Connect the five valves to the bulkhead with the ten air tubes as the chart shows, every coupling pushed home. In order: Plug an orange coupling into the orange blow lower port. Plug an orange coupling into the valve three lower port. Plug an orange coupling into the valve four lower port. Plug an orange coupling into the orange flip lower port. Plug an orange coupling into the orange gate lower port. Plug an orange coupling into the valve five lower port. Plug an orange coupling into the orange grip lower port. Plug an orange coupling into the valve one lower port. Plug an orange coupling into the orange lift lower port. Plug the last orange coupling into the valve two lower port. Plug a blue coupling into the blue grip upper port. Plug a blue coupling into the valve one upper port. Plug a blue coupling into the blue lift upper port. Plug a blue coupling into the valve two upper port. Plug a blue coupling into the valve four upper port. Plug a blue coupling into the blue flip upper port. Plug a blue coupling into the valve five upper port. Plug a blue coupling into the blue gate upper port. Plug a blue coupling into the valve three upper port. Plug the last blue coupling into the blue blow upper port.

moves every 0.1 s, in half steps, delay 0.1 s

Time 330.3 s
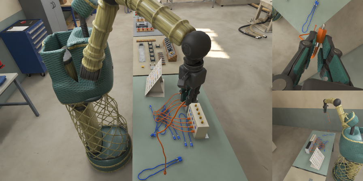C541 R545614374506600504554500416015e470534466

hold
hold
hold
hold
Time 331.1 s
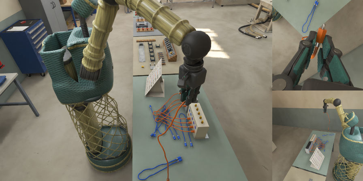C541 R545614374506600504554500416015e470534466

hold
hold
hold
hold
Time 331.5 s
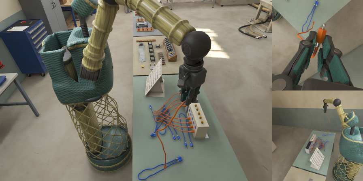C541 R545614374506600504554500416015e470534466

hold
hold
hold
hold
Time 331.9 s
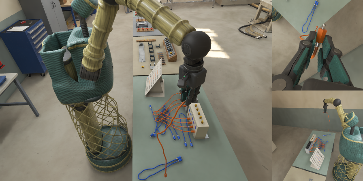C541 R545614374506600504554500416015e470534466

hold
hold
hold
hold
